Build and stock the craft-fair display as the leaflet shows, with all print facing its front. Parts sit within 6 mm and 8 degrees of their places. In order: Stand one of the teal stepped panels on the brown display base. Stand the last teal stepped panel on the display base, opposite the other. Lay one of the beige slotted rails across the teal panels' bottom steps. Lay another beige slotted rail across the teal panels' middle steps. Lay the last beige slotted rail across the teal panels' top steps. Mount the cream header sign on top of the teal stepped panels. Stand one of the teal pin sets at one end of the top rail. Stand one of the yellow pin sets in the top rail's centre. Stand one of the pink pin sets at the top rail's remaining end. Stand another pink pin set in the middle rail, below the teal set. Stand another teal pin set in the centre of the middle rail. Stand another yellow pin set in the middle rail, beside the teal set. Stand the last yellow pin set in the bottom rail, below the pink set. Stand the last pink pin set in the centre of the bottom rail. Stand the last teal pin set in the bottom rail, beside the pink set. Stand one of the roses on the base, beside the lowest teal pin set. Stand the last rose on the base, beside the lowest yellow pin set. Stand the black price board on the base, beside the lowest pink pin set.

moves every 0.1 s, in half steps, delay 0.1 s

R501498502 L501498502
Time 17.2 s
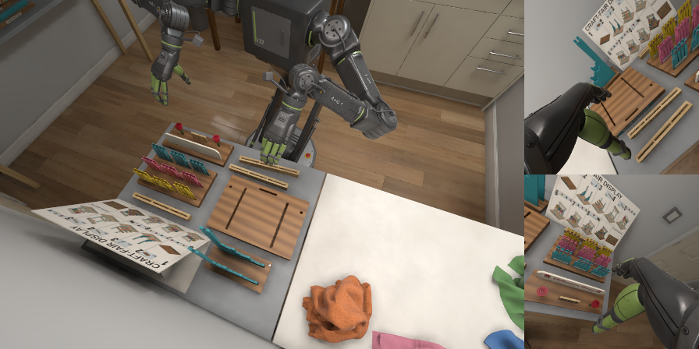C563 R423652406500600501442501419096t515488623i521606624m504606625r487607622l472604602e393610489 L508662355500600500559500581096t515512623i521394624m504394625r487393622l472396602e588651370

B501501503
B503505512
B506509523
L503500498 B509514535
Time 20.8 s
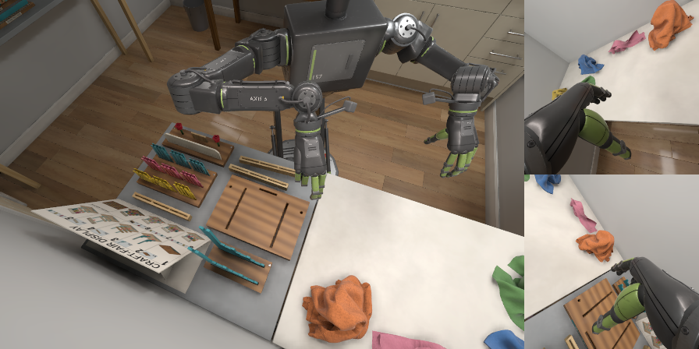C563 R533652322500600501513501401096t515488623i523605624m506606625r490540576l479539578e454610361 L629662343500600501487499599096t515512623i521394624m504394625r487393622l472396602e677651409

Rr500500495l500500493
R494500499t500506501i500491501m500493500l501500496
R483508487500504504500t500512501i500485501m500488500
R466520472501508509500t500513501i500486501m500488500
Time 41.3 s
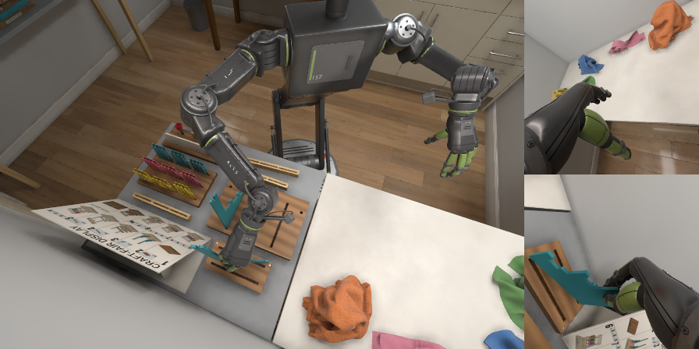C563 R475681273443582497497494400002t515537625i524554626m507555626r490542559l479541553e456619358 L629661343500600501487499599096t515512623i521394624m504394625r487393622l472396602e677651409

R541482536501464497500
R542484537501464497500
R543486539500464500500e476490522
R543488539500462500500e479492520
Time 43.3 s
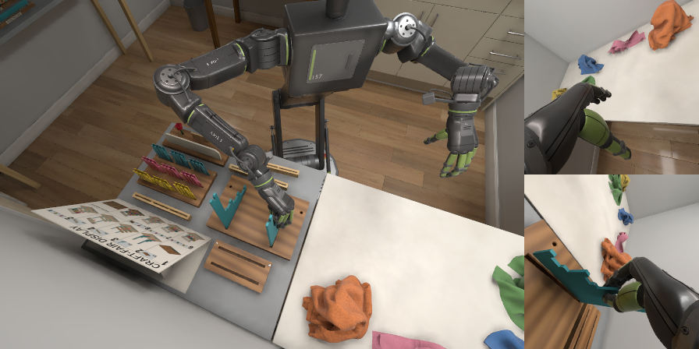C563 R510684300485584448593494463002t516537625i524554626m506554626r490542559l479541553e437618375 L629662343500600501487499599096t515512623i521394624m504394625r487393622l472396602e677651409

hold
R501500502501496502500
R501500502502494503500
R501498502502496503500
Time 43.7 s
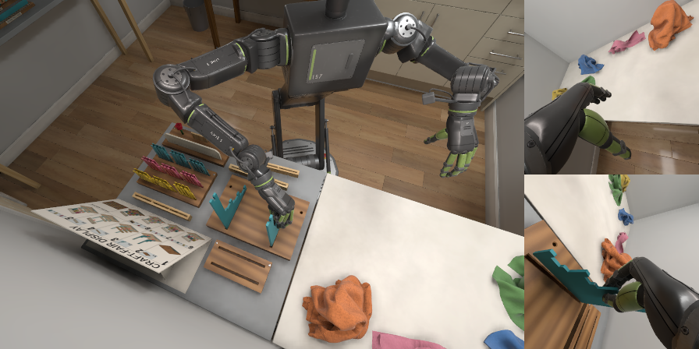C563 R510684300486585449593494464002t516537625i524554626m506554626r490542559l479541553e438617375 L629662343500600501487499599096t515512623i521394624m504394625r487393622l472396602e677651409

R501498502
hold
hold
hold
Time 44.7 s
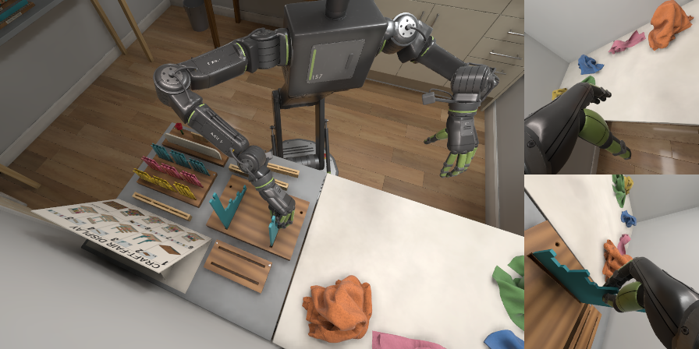C563 R510685300485585449594496466002t516537625i524554626m506554626r490542559l479541553e438616374 L629662343500600501487499599096t515512623i521394624m504394625r487393622l472396602e677651409

R498504501498498501500
R498508501t500509497m500497498
R499510503
R499506503
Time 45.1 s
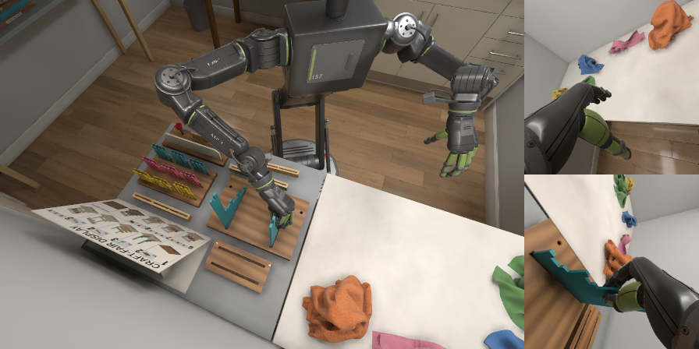C563 R510686300485584448594496467002t516537625i524554626m506554626r490542559l479541553e438617374 L629662343500600501487499599096t515512623i521394624m504394625r487393622l472396602e677651409

hold
hold
R499500498501502497500
R498502497501504497500
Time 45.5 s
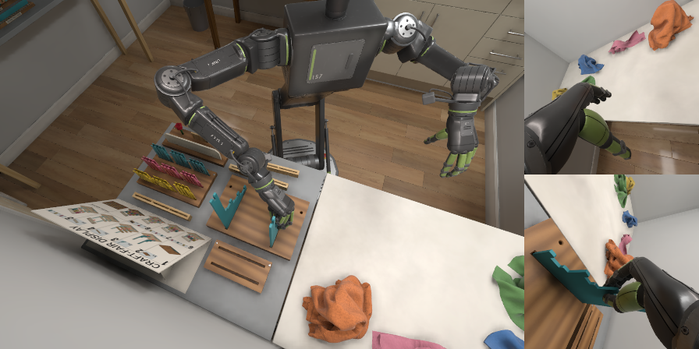C563 R510687300485584449594496467002t515537625i524554626m506554626r490542559l479541553e438618374 L629662343500600501487499599096t515512623i521394624m504394625r487393622l472396602e677651409

R499506498
R499510503
R500512504497500502500
R501510506
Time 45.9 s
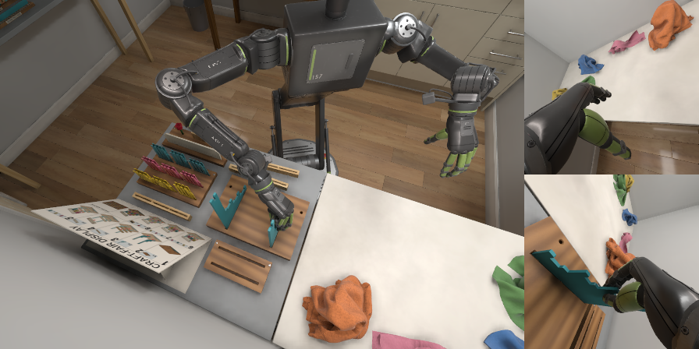C563 R510689299485585449594495465002t515537625i524554626m506555626r490542559l479541553e439619374 L629662343500600501487499599096t515512623i521394624m504394625r487393622l472396602e677651409

R501508509496500500500
R503504508
R501502506498500501500
hold
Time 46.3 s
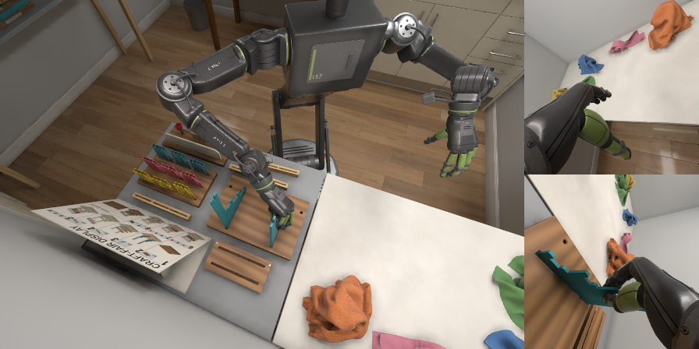C563 R510691300485583447594495465002t515537625i524554626m506555626r490542559l479541553e438622374 L629662343500600501487499599096t515512623i521394624m504394625r487393622l472396602e677651409

hold
Rt501506498i499496498m500497499
Rt500502500i500499500m500499500
Rt500499500i500501500m500501500
Rt500497500i500503500m500504500
Rt500495500i500506500m500506500
Rt500492499i501511499m500509500r500499503l500500502
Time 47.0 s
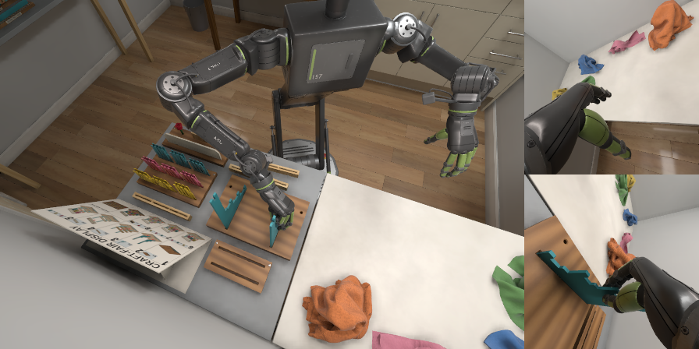C563 R510691300484583447594495465005t515535625i524555626m506556626r490542559l479541553e438622374 L629662343500600501487499599096t515512623i521394624m504394625r487393622l472396602e677651409

Rt500495499i499508499m500506499r501498503l500500503
Rt500498499i499504499r501498504l501498505
Ri499500500r500499503l501498503
Rl500499503
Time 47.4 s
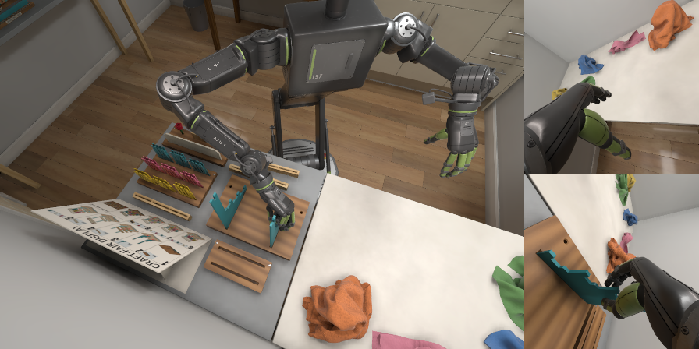C563 R510691300484583447594495465019t515529624i524564625m506564625r490540562l478540556e438622374 L629662343500600501487499599096t515512623i521394624m504394625r487393622l472396602e677651409

Rr500500502l500500502
hold
Rm500500501r500500502
Rr500501501
hold
R499494503r500501501
R503480512
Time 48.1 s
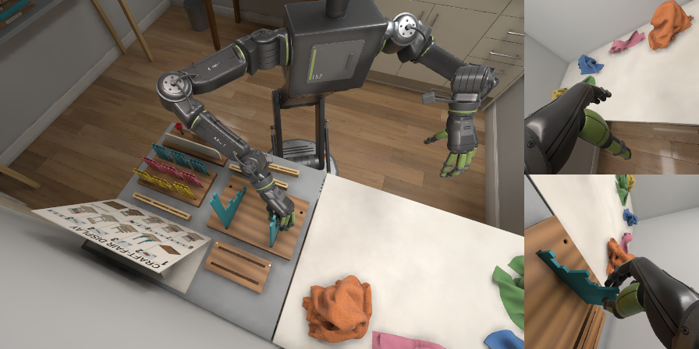C563 R510691300484583447594495465019t515530624i524564625m506564626r490540565l479539560e438622374 L629662343500600501487499599096t515512623i521394624m504394625r487393622l472396602e677651409

R506466525
R509458530499502498500
R508460528501506497500
R510468520502514492500
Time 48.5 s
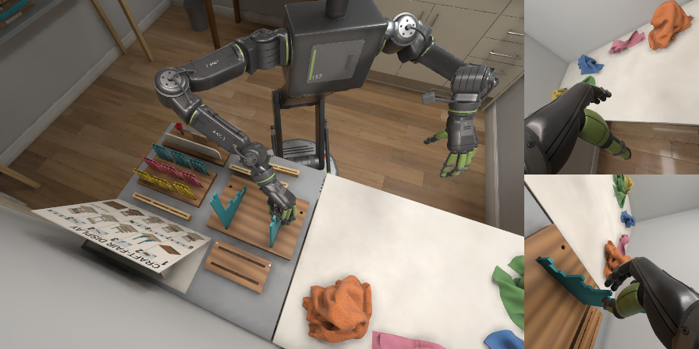C563 R511686303485583446594495465019t515530624i524564625m506564626r490540566l479539560e436620377 L629662343500600501487499599096t515512623i521394624m504394625r487393622l472396602e677651409

R513478513503522486500
R514484510505526485500
R515484509505528485500
R520484509502526485500
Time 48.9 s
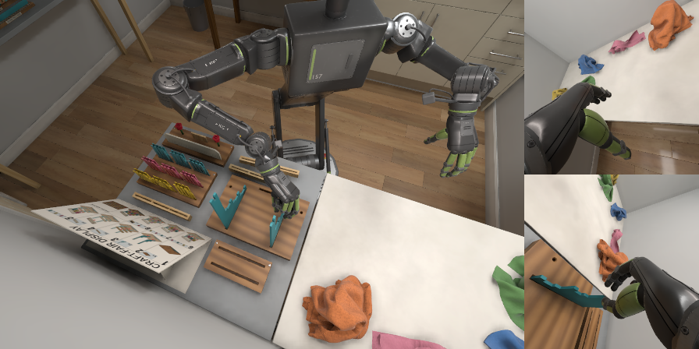C563 R514680307484586451586488451019t515530624i524564625m506564626r490540566l479539560e436621378 L629662343500600501487499599096t515512623i521394624m504394625r487393622l472396602e677651409

R521482508502524485500e516498483
R519482507503520489500 Le499502498
R513486506503512493500
R509490504500506496500
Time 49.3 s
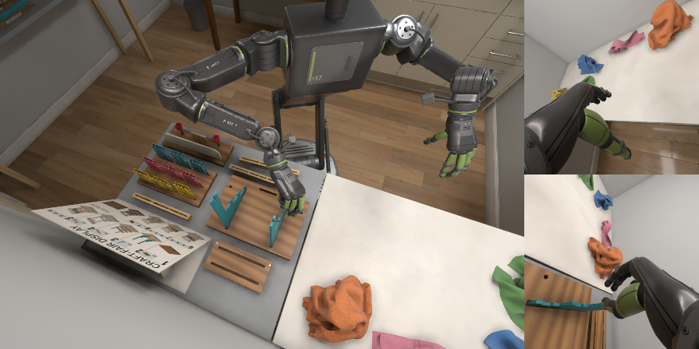C563 R518677309484588456574481436019t515530624i524564625m506564626r490540566l479539560e438621374 L629662343500600501487499599096t515512623i521394624m504394625r487393622l472396602e677652409

hold
hold
hold
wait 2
R498498501
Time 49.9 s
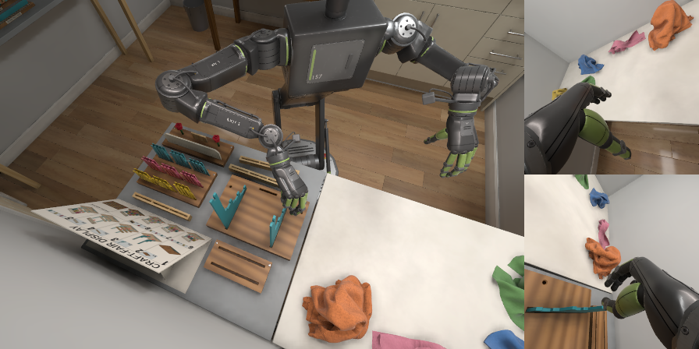C563 R519676309485589456572480434019t515530624i524564625m506564626r490540566l479539560e439621373 L629662343500600501487499599096t515512623i521394624m504394625r487393622l472396602e677651409

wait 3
B499499496
B494497484
B488495467
R496496505500500500500 B483493451
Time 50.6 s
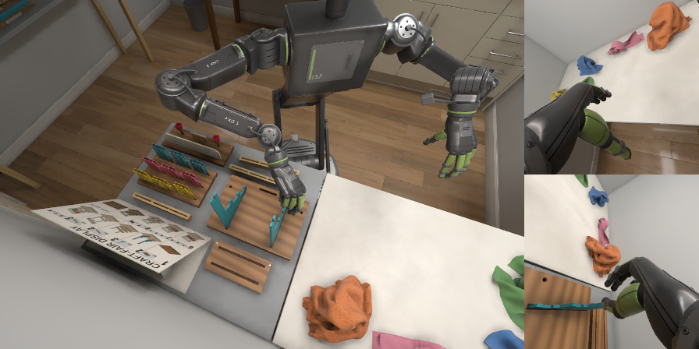C563 R516676310484589457571480432019t515530624i524564625m506564626r490540566l479539560e437620377 L627662342500600501489499599096t515512623i521394624m504394625r487393622l472396602e676651408

R494496506 B480492441
B478491437
B479491437
B481492443
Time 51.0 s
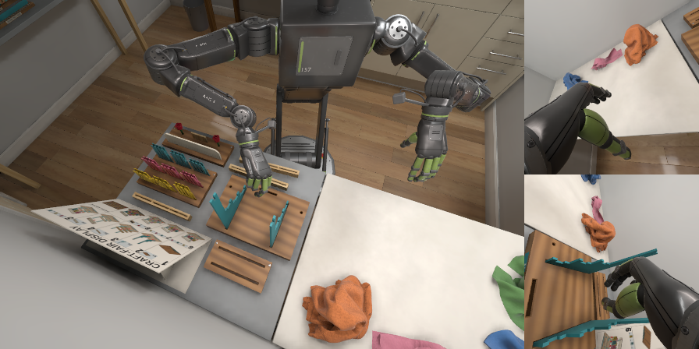C563 R489676327477589460558480421019t515530624i524564625m506564626r490540566l479539560e423620405 L604661340500600500506500600096t515512623i521394624m504394625r487393622l472396602e664651395

B484493454
B489495468
B495498485
hold
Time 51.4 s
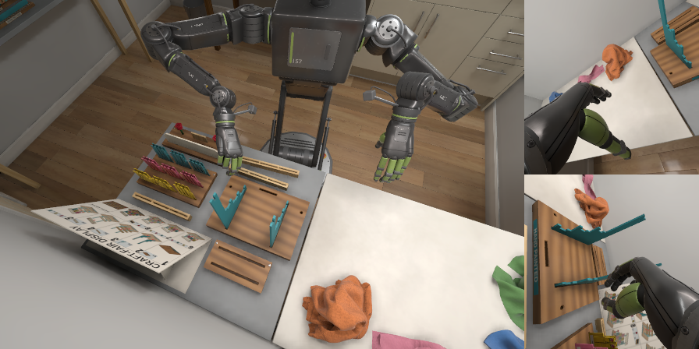C563 R470676343472589464547480414019t515530624i524564625m506564626r490540566l479539560e415620431 L585661340500600501520499598096t515512623i521394624m504394625r487393622l472396602e652651386

hold
hold
hold
hold
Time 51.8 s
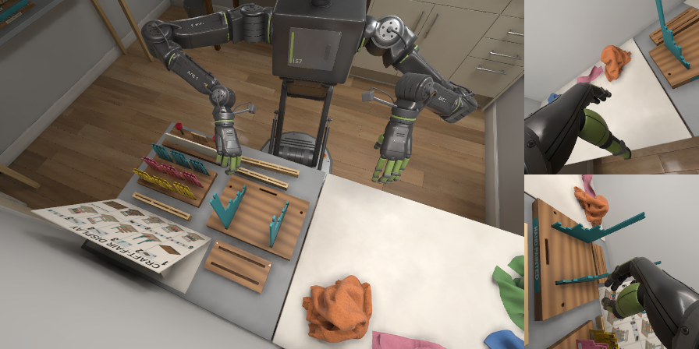C563 R469676344471589464546480413019t515530624i524564625m506564626r490540566l479539560e415620432 L584662340500600501521499598096t515512623i521394624m504394625r487393622l472396602e652651386

hold
hold
hold
hold
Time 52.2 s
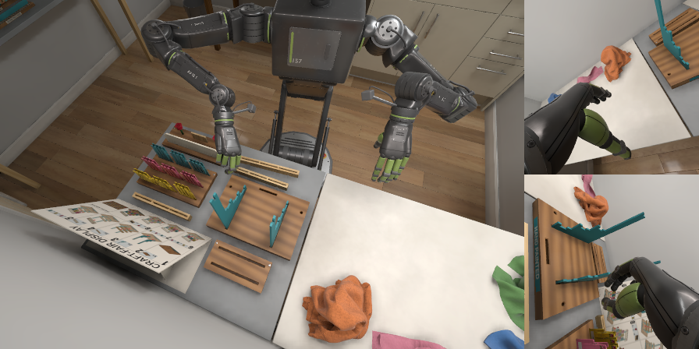C563 R469676345471589464546480413019t515530624i524564625m506564626r490540566l479539560e415620432 L584661340500600500521500598096t515512623i521394624m504394625r487393622l472396602e652651386

R508506505500506496500t500497501i500503500m500503500
R514514508499514491500
R520522509497522488500t500497500
R522524510498526485500
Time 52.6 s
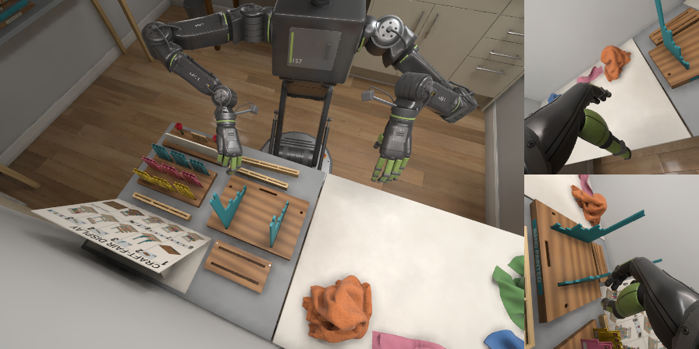C563 R471678345472590466541479411023t515528625i524566625m506566626r490540566l479539560e416622431 L584662340500600501521499598096t515512623i521394624m504394625r487393622l472396602e652651386

R523526511497528483500
R523526511497528483500
R525528513498528482500
R526530515499528484500
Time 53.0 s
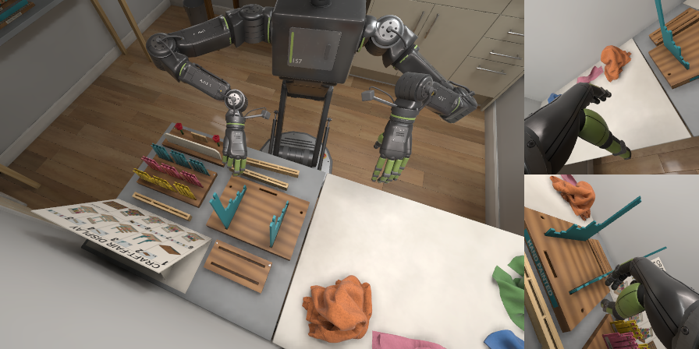C563 R475683347476592469521473406025t515526624i524566625m506567626r490540566l479539560e418628425 L584662340500600501521499598096t515512623i521394624m504394625r487393622l472396602e652651386

R528532515498528485500e525530461
R531538516497528483500e525534464
R533544519498528482500e529540463
R536546520499528484500
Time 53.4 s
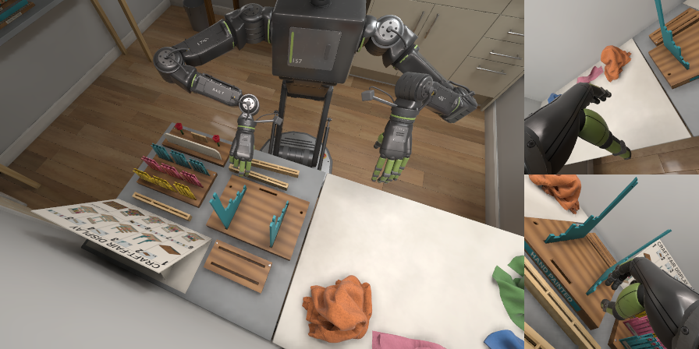C563 R482692350482594472494471405025t515526624i524566625m506567626r490540566l479539560e423635417 L584662340500600501521499598096t515512623i521394624m504394625r487393622l472396602e652651386

R537548522498528485500
R536544520498524485500
R528536515500518488500
R519522512499512494500
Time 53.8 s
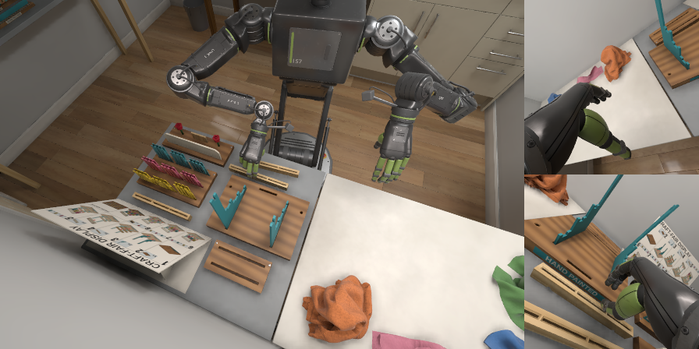C563 R491702355489596474471472409025t515526624i524566625m506567626r490540566l479539560e431646410 L584662340500600501521499598096t515512623i521394624m504394625r487393622l472396602e652651386

R510510508
hold
R498498501502500499500
hold
